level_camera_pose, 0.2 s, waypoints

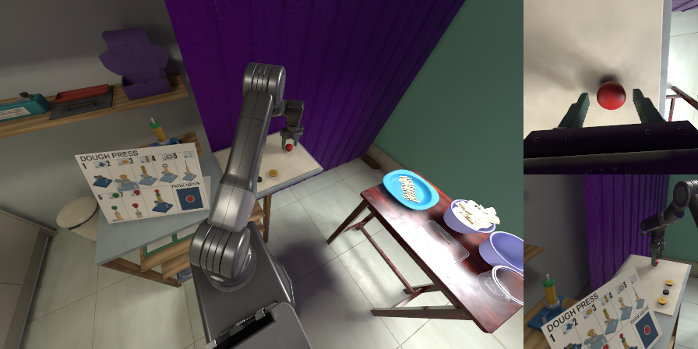R 154 669 733, 0 100 0, 92 0 39, 66. Base. Camera 714, 0 79 62, 100 0 0
R539667433500600500592500539066 B500500500

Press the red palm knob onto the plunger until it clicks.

R539670433500600500592500539065
